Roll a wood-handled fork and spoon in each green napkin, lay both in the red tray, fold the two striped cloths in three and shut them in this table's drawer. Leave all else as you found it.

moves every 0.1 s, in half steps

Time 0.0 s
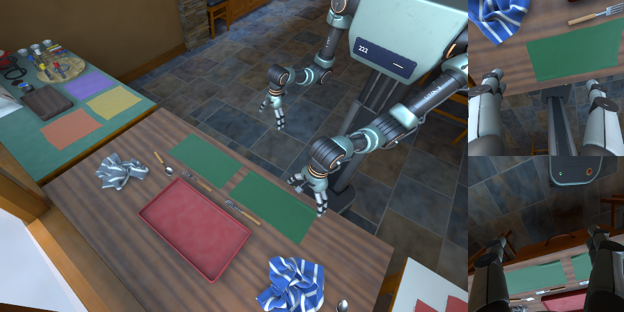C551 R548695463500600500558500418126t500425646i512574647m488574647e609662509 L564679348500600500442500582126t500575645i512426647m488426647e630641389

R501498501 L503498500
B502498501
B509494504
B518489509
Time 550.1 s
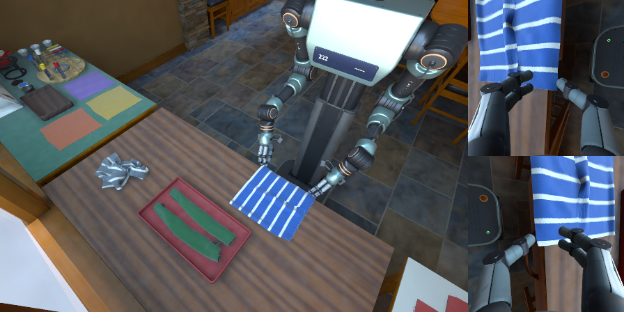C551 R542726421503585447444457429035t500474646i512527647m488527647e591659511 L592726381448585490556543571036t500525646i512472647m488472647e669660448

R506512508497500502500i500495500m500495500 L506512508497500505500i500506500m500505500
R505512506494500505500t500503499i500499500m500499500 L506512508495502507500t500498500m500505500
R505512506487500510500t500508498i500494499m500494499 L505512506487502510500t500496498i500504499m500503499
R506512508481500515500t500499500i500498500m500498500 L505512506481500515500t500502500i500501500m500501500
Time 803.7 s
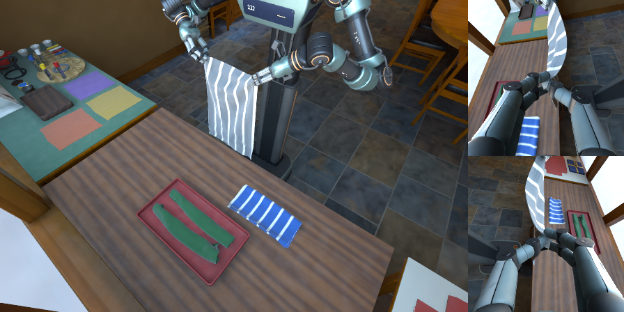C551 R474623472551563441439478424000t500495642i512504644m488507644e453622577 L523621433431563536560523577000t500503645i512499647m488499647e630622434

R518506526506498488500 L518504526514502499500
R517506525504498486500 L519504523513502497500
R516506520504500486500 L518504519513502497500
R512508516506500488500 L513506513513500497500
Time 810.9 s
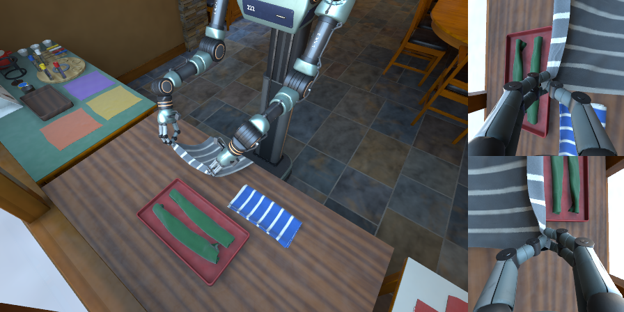C551 R434691421507584445443459429000t500496642i512504644m488507644e479635516 L482690381445583495556541572000t500502645i512499647m488499646e565635446

R493510491498500504500 L491510489
R493508491 L493508491497498500500
R493508491498500504500 L493508491496498501500
R493508491 L493508491
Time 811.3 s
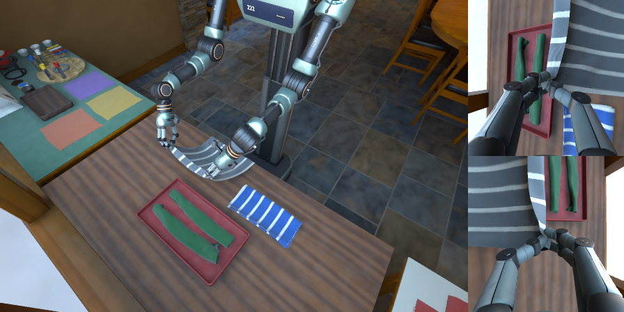C551 R432694418505583444444456429000t500496642i512504644m488507644e477634514 L480693378445583492555544571000t500502645i512499647m488499646e564633444

R494508492498502501500 L493508491497500502500
R493506491497502502500 L493506491496500501500
R493506491 L495508491
R494506492498500504500 L493506491497500500500
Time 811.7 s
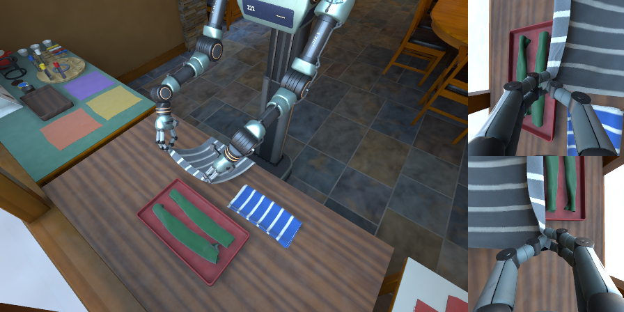C551 R430696416504582443444455431000t500496642i512504644m488507644e476633512 L478695376445583491555545570000t500502645i512499647m488499646e562632442

R494504492 L493506491497500502500
R495504494 L494504492
R496500495498500501500 L498502497
hold
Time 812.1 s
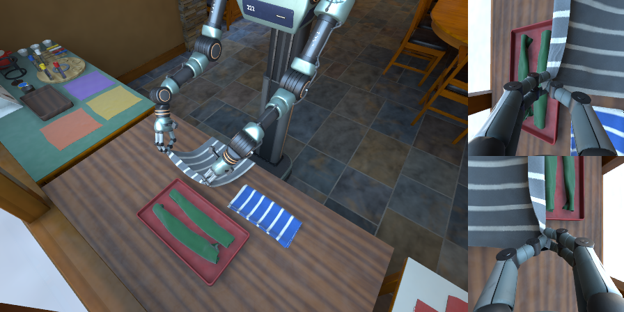C551 R429697415503582443445454431000t500496642i512504644m488507644e475632511 L477696374444582490555546569000t500502645i512499647m488499646e561631440

hold
hold
hold
hold
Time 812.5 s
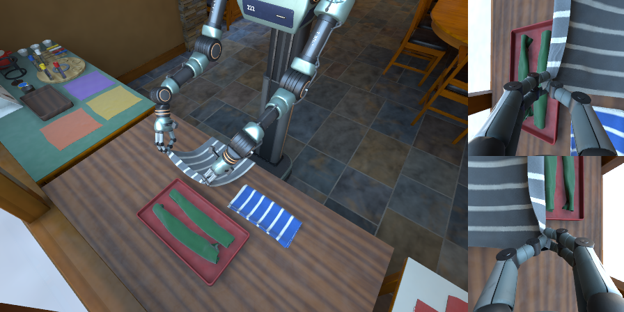C551 R429697415503582443445453431000t500496642i512504644m488507644e475632511 L477696374444582490555547569000t500502645i512499647m488499646e560631440

hold
hold
hold
hold
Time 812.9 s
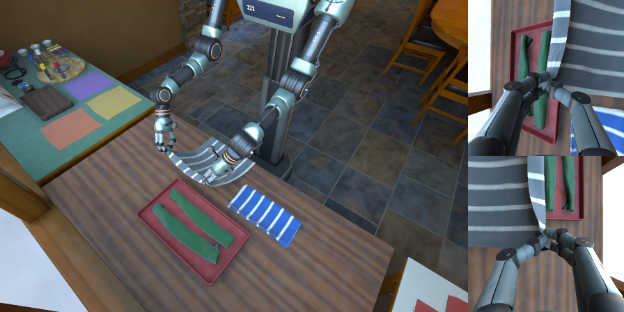C551 R429697415503582443445453431000t500496642i512504644m488507644e475632511 L477696374444582490555547569000t500502645i512499647m488499646e560631440

hold
hold
hold
hold
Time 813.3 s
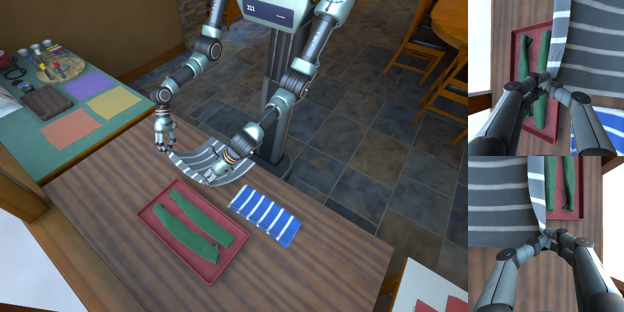C551 R429697415503582443445453431000t500496642i512504644m488507644e475632511 L477696374444582490555547569000t500502645i512499647m488499646e560631440

hold
hold
hold
hold
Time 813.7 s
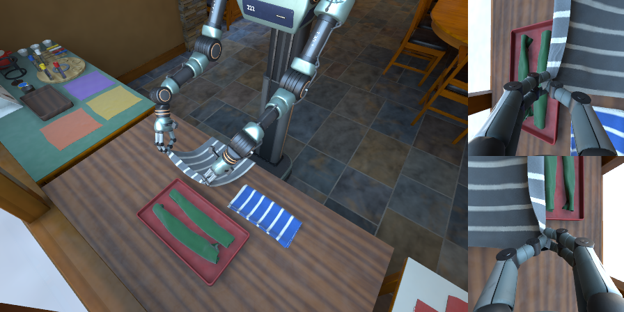C551 R429697415503582443445453431000t500496642i512504644m488507644e475632511 L477696374444582490555547569000t500502645i512499647m488499646e560631440

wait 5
R501500502 L501498502
R501508502e498508497 L501508502e499508498
R501522502e498524497 L501524502e499524498
R502540503e498538497 L502540503e499538498
